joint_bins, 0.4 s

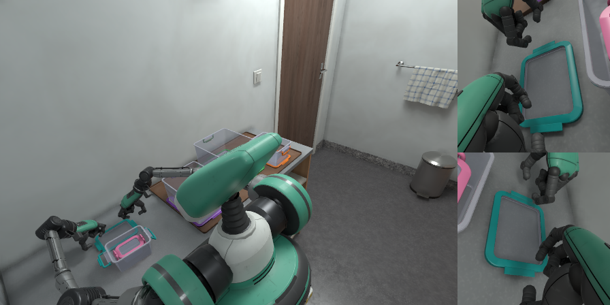R joints 92 6 -82 48 98 -57 -31, 646 74 43, -1 0 -100, 39 92 0, 22, tips 17 21 107, 17 73 108, 6 43 74, -10 41 66, -21 40 60. L joints 72 35 -41 56 84 -82 -60, 647 249 35, 0 0 -100, -38 93 0, 22, tips 16 -21 106, 17 -73 107, 6 -43 74, -10 -40 66, -22 -39 60. Torso joints 194. Base. Camera -250 313 866, 61 -58 -54, -72 -70 -6

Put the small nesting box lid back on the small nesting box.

125 112 132 101 132 125 109 58 128 128 128 128 128 128 128 128 128 128 128 128 128 128 128 133 119 127 108 129 125 113 58 128 128 128 128 128 128 128 128 128 128 128 128 128 128 128 128 128 128 128
